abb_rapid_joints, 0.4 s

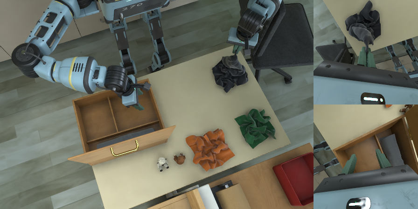R joints 119 49 -90 111 93 -70 -13, 508 -156 956, 15 32 -93, 96 -26 6, 58. L joints 128 64 -97 120 95 -91 20, 433 307 959, 0 1 -100, -57 -82 -1, 2. Torso joints 402. Base. Camera 902 -242 2017, -31 13 -94, 35 94 1
T_ROB_R: MoveAbsJ [119.2,48.6,-89.9,110.8,93.0,-70.2,-13.3], vmax, fine, tool0;
T_ROB_R: g_MoveTo 57.9;
T_ROB_L: MoveAbsJ [128.5,64.3,-97.5,119.6,95.3,-90.8,19.9], vmax, fine, tool0;
T_ROB_L: g_MoveTo 2.0;
Set_torso [402.2];
Set_base [0.0,0.0,0.0];

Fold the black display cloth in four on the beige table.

T_ROB_R: MoveAbsJ [116.2,47.7,-88.4,111.1,96.0,-63.0,-16.7], vmax, fine, tool0;
T_ROB_L: MoveAbsJ [132.4,57.7,-93.5,114.1,101.1,-96.2,9.7], vmax, fine, tool0;
T_ROB_L: g_MoveTo 0.0;
Set_torso [404.4];
Set_base [0.1,0.0,0.0];
